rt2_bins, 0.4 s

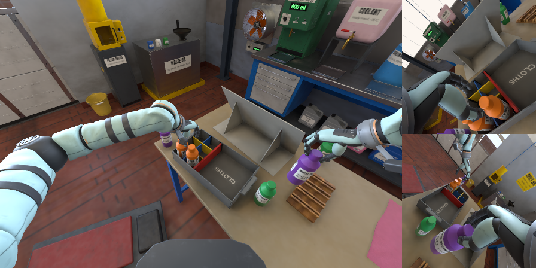R 342 -327 1145, 0 -1 -100, 74 67 -1, 22, tips 13 22 104, 18 56 105, 3 56 105. L 486 39 1049, 0 0 -100, -79 61 0, 47, tips 13 -10 105, 18 -69 106, 3 -69 105. Base. Head 0 45. Camera 86 -2 1501, 69 0 -72, 0 -100 0

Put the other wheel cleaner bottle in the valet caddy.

0 140 166 133 128 128 118 235 127 128 128 128 128 128 128 127 127 143 143 140 128 128 135 107 128 128 128 128 128 128 128 128 128 128 128 128 128 128
